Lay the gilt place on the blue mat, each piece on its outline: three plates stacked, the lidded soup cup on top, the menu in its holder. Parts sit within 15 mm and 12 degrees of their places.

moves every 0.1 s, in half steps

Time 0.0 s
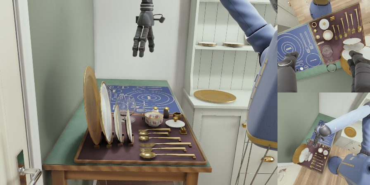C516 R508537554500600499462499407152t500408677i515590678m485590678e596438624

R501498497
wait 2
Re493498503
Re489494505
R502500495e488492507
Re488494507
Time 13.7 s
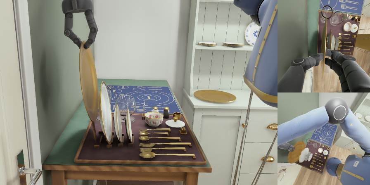C516 R447524498514599500599486501000t500489676i515510678m485509678e535416555

R495436562
R496430575
R499432582
R506438588502502499500
R510444593501506497500
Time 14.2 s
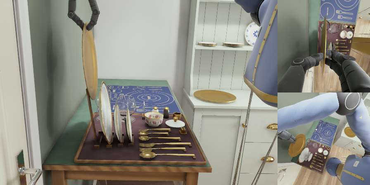C516 R447508519513599500599487501000t500489676i515509678m485510678e542406564

R517454595500516496500
R523464599501524493500
R530476600501530491500
R536486598501532491500
R544496596501532491500
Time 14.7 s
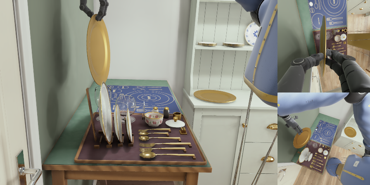C516 R454501546518598496596482479000t500489676i515510678m485510678e548400584

R548504595498532490500
R551514592498534490500e517514599
R553520591498536490500e521520604
R556522587496534491500e523528609
R557524585496534491500e529534611
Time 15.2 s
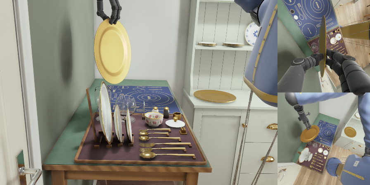C516 R467506572522596486583474451000t500489676i515510678m485510678e557404616

R558524584496534491500e536536613
R558524584494536492500e543540614
R560522581494536492500e551544613
R566524581495534493500e557548613
R567524578493534494500e567550611
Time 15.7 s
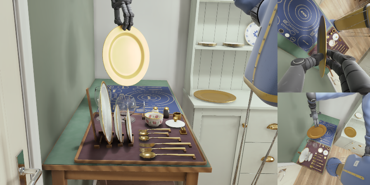C516 R484514595522594474560466428000t500490676i515510678m485510678e573414650

R570524575492534492500e577554607
R575522571493534494500e581558603
R578522568493534494500e592558598
R582524562491534495500e602554590
R582528553492532497500e603558583
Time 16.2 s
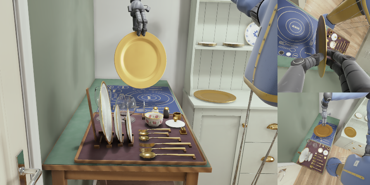C516 R504522614515591461532458415000t500490676i515510678m485510678e599429678

R578540548492530497500e599574578
R570558543492530497500e593588572
R552574532492530497500e578590559
R536578520493526499500e562582546
R518564508496520500500e539572532
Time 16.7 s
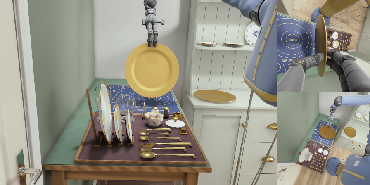C516 R520540625504588452507452413000t500490676i515510678m485510678e623451695

R509544501496514500500e523564523
R506522498497508499500
hold
hold
hold
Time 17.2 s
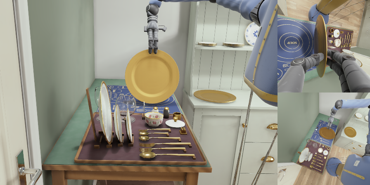C516 R521547625501587451501451413000t500490676i515510678m485510678e626459698

R501494497498500501500
R501494497
R501496497t500518492i500483492m500483492
R503506497
R501518497e494518502
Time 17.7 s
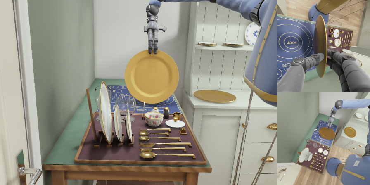C516 R521548625501587450501450413000t500490676i515510678m485510678e626460699

R501522508498498501500e499534507
R501518523
R502516547494500500500
R499518565494500500500
R500528578494500500500
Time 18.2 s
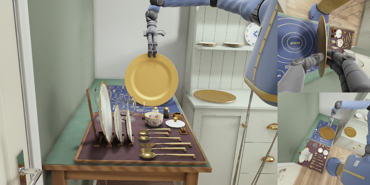C516 R520554635501585447502447415000t500490676i515510678m485510678e628466700

R498536585491500499500e506514504
R499542587491500499500
R499546581494500500500
R500552578494500500500
R499556576494502500500
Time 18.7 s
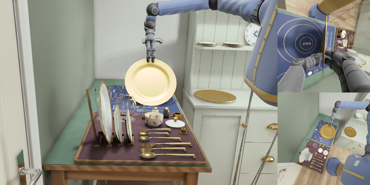C516 R520567658501580440502440420000t500489677i515509678m485509678e628471701

R499560570494502500500e467512494
R500568567494500500500e458510492
R501574560494500500500
R501578554494500500500
R502582547494500500500
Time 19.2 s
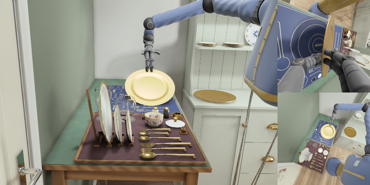C516 R520587676502575434502434425000t500488677i515509678m485509678e619476700

R501584539496502500500t500520490i500486493m500486493
R502586532496502500500
R501582523496500502500
R502570516
R503550507
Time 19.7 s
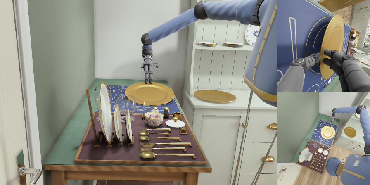C516 R519610685502571429502429429000t500486678i515509677m485509677e607487697

R504534505e482536494
R503524501t500523488i500487495m500487495e486532493
R502514499
hold
hold
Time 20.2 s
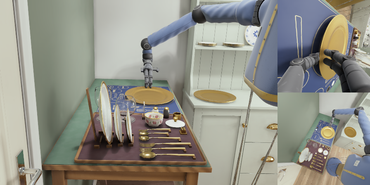C516 R520616686501570428502428430003t500484679i515509677m485509677e604492696

hold
R503496497500500500500t500526487i500488496m500488496
hold
hold
hold
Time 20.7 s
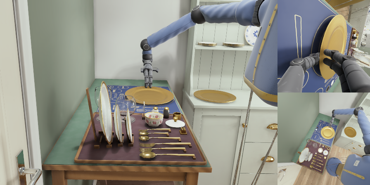C516 R520616686502568426502426432002t500484678i515509677m485509677e603493695

R503496497
Rt500519491i500491497m500491497
R500498496511500500500t500507497i500497499m500497499
R500500496513498501500t500499500i500501500m500501500
R500498496t500498500i500502500m500502500
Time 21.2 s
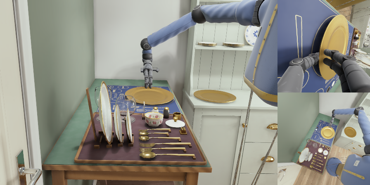C516 R520617686502570429502429430005t500481679i515509677m485509677e604492696

Rt500498499i500504500m500504500
R501494497504500500500t500498499i500505500m500505500e491514495
R501494502t500493498i500511501m500511501e486516493
R502496516t500495497e474512489
R501492530502502499500
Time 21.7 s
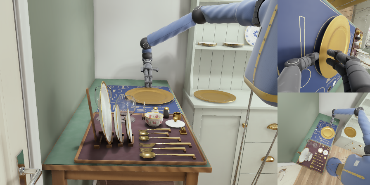C516 R519617689502572431502431428023t500474677i515520678m485520678e604493696

R500478530t500499498
R500462522t500501499
R500452500503496501500t500502500i500501500
R494448474504490500500m500501500
R486448439506484500500t500502501
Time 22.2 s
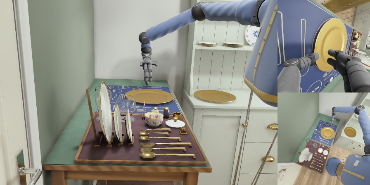C516 R518606689504574433505433426024t500475676i515522678m485522678e603488695

R476452410509480501500
R475458398511476500500
R474462396512474502500e457466481
R473464392510474502500e451468477
R475466393510476502500e450470473
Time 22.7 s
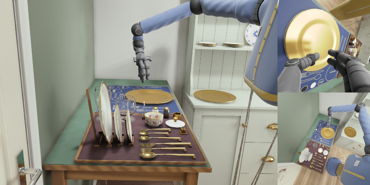C516 R510596662517580443523441423023t500476677i515522678m485522678e598478693

R475468393510474504500e447474470
R475466393510474504500
R473464392510474504500
R475468393511474506500
R475468393509472507500e436468455
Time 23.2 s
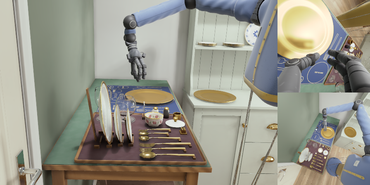C516 R502589634525587457545450425023t500476677i515522678m485522678e585470685

R475468391509472507500
R473468392509474507500
R475468391509474507500
R477468393508472510500e434468439
R475468393508472510500e437464437
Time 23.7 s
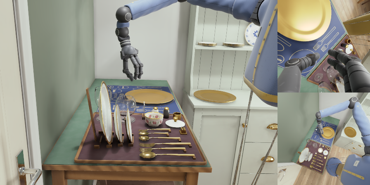C516 R494581606528592473566461436023t500476677i515522678m485522678e567461671

R475466393508472510500e438468433
R475468393508472510500e439460426
R477468393506474510500e441456420
R475468393507474512500e446460421
R477470393505472513500e447470418
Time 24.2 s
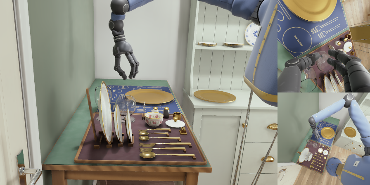C516 R487573578524596487584473453023t500476677i515522678m485522678e551449650

R476470395505474511500e452474420
R476468395505474511500e456474419
R476468395503474512500e459474417
R477468393503474512500e464476418
R475468393503474512500e466478417
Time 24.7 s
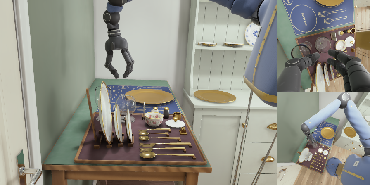C516 R479565550516599496595483475023t500476677i515522678m485522678e539440628

R475470393501476513500e469478415
R475470393501476513500
R478470394501476513500
R478470394500478511500
R476472395500480511500
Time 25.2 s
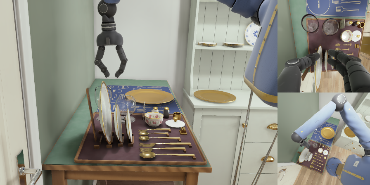C516 R471558522506600500600494496023t500476677i515522678m485522678e531434604

R476474395499484509500e482488410
R476478395
R475482398499498503500
R482496419
R488506444
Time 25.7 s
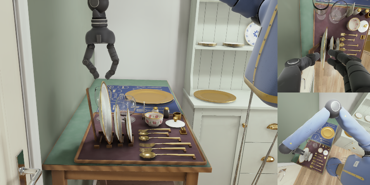C516 R464555497504600501600496502023t500476677i515522678m485522678e527433580

R496506476
R501500493
hold
hold
R506518498t500504500i500496500m500497500
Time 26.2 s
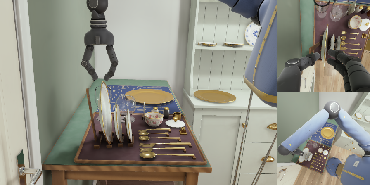C516 R464555495503600500600497502023t500476677i515522678m485522678e526434578

R505538496t500505500m500496500
R505544496t500505500i500496500m500496500
R504532498t500505500i500495500m500496500
R506520498t500505500m500496500e494512496
R506510498t500505500i500495500m500496500
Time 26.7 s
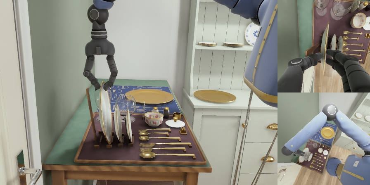C516 R464565495503600500600497502009t500484677i515515678m485516678e524440578

Rt500505500i500495500m500496500
Rt500505500i500495500m500496500
Rt500501500i500495500m500496500
Rt500499500i500495500m500496500
Ri500501500m500496500
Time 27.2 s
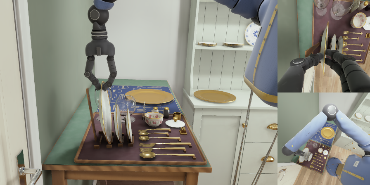C516 R464565495503600500600497502002t500486677i515510679m485511678e523440578

Rm500495500
Rt500505498i500496498m500498499
Rt500513494i500489496m500493496
Rt500520491i500484494m500488494
Rt500520490i500484493m500486493
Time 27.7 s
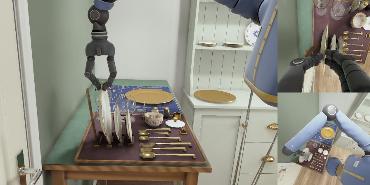C516 R464565495503600500600497502000t500489676i515509678m485509677e523440578

R503498497
hold
R501492497t500518491
R499480498
R497462497
R495442498
R494428496
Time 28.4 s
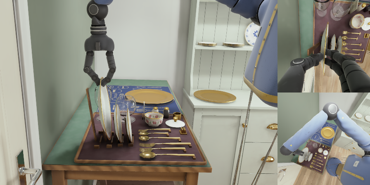C516 R463559495503600500600497502000t500489676i515509678m485509677e525436578

R494426496
R494440496
R497456497
R498472496
hold
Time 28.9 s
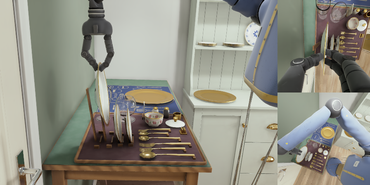C516 R462546495503600500600497502000t500489676i515509678m485509677e528429577

R501494497
hold
hold
hold
R501486513
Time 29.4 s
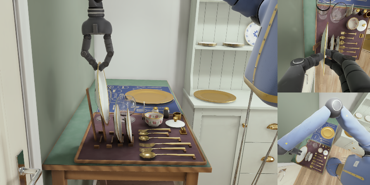C516 R462545495503600500600497502000t500489676i515509678m485509677e528429577

R500474532e508486518
R500462558e515478537
R502454579500502500500e520474554
R508454592500512496500e522480564
R511454599500522494500e522486569
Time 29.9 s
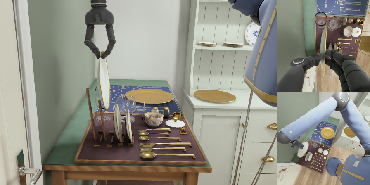C516 R462536515505600499600495496000t500489676i515509678m485509677e533423590

R517464599501528493500e525488570
R522468601501530491500e535472564
R528474599501532491500e536476567
R534480598499532492500e533494580
R541488600498532490500e532508588
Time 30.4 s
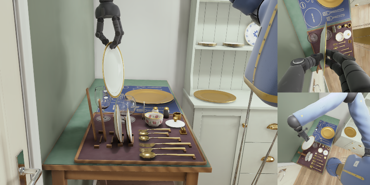C516 R470530543511599496594488467000t500489676i515509678m485509677e544418612

R544492601498534490500e534516594
R547498598498534490500e537522595
R550502594496534491500e542524597
R553506593496536491500e549528599
R555506592496536491500e555534601
